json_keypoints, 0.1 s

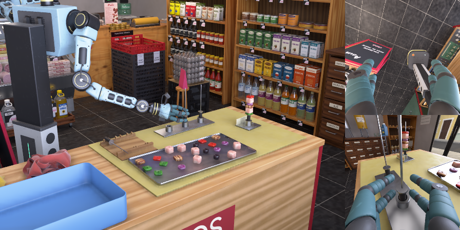R 259 -666 73, 60 -76 -26, -79 -62 0, 30, tips 19 -23 131, 19 23 131, -19 22 131, -19 -23 130. L 419 342 382, 0 0 -100, 0 -100 0, 112, tips 19 66 131, 19 -66 131, -19 -66 131, -19 66 131. Base. Camera -1354 -1589 751, 80 49 -34, 53 -85 0
{"right": {"points": [187.5, -574.5, 103.9, 278.8, -650.3, 73.0, 239.5, -681.1, 72.8], "thumb": [18.6, -23.2, 131.0], "index": [18.6, 22.8, 131.0], "middle": [-18.6, 21.9, 130.7], "ring": [-18.6, -22.6, 130.5]}, "left": {"points": [419.5, 341.9, 502.2, 419.3, 275.9, 382.3, 419.3, 407.6, 382.1], "thumb": [18.6, 66.1, 131.0], "index": [18.6, -66.1, 131.0], "middle": [-18.6, -66.1, 131.0], "ring": [-18.6, 66.1, 131.0]}, "base": [0.0, 0.0, 0.000]}

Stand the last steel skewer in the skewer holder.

{"right": {"points": [178.5, -564.8, 108.2, 269.7, -640.7, 77.2, 230.6, -671.3, 77.1], "thumb": [18.6, -23.3, 131.0], "index": [18.6, 23.0, 131.0], "middle": [-18.6, 22.4, 131.0], "ring": [-18.6, -22.9, 130.8]}, "left": {"points": [419.6, 341.6, 502.2, 419.4, 275.6, 382.3, 419.5, 407.3, 382.1]}}
